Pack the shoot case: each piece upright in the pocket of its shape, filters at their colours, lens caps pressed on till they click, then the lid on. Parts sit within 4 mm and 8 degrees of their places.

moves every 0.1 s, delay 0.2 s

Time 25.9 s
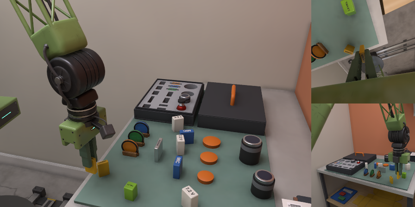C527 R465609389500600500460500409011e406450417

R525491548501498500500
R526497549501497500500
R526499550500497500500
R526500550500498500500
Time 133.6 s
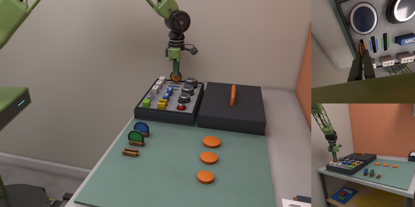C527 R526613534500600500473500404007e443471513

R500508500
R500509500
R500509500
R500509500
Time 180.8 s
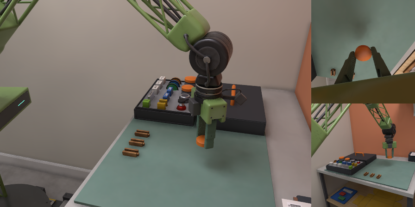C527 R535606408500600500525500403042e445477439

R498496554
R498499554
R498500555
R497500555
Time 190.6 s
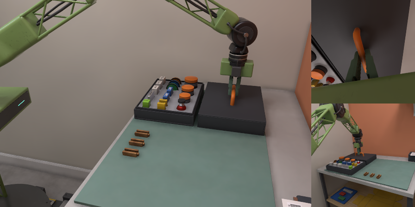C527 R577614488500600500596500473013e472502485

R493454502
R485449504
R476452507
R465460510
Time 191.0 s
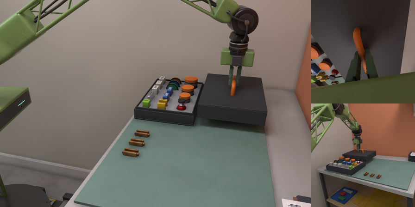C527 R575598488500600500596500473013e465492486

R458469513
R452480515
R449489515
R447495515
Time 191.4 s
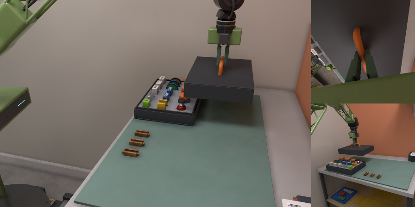C527 R559583493500600500596500473013e450474488

R447500515
R448504516
R450510515
R459519511
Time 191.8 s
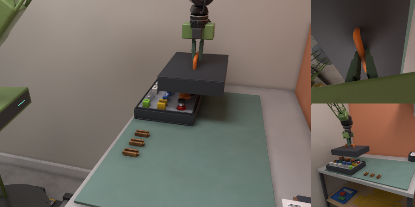C527 R536583499501600500596500473013e435460491

R471527508
R486527504
R495522502
R499513500
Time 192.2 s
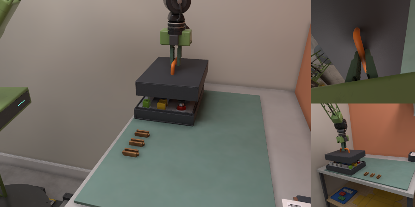C527 R521593504500600500596500473013e431458494

R500507500
hold
R500500500
hold
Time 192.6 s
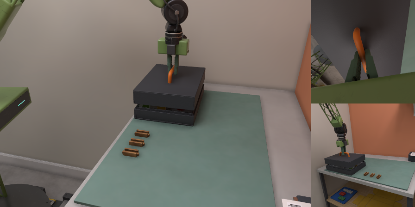C527 R520598504500600500596500473013e433459494

hold
R500503500
R499508500
R499509500
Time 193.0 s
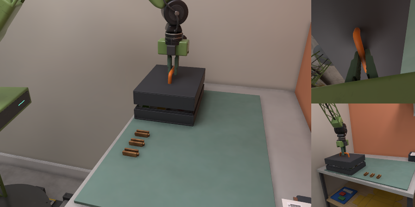C527 R520599504500600500596500473013e434460494

R499505500
R500503500
R500502500
R500502500
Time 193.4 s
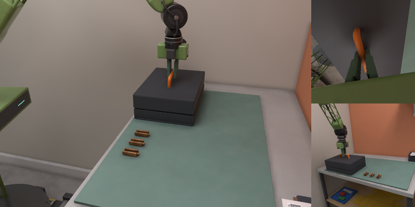C527 R520602504500600500596500473013e435461494

R500501500
R500501500
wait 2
R500502500500500500516
hold
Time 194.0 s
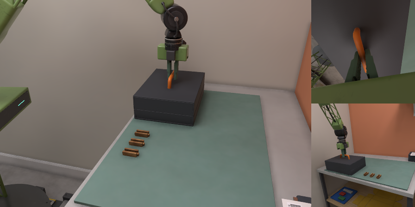C527 R520603504500600500596500473013e436461494

hold
hold
R500492500
R500479500
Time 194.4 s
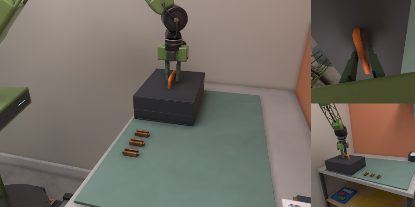C527 R520604504500600500596500473030e436462494

R497466500
R493459499
R484460498
R473466497
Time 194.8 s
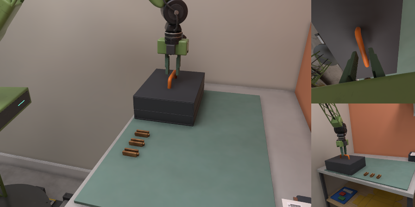C527 R519593504500600500596500473030e429456493

R466476497
R467487497
R473495497
R480498498
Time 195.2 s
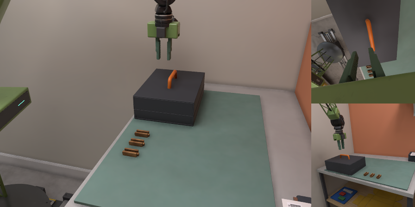C527 R507580502500600500596500473030e415446492

R488499499
R495499499
hold
hold
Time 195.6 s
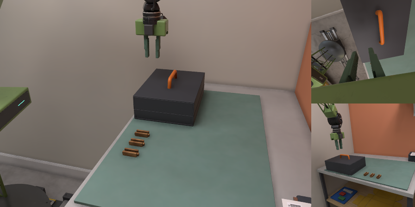C527 R500579502500600500596500473030e410443491

hold
hold
hold
hold
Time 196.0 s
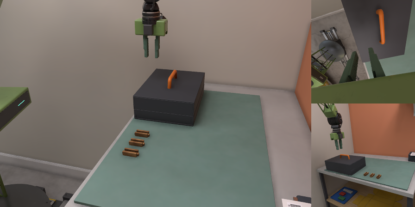C527 R500579501500600500596500473030e410443491

hold
hold
hold
hold
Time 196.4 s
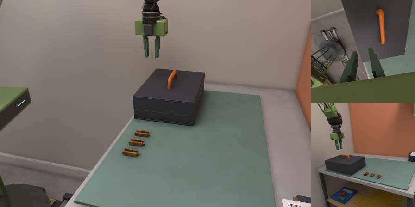C527 R500579501500600500596500473030e410443491

done
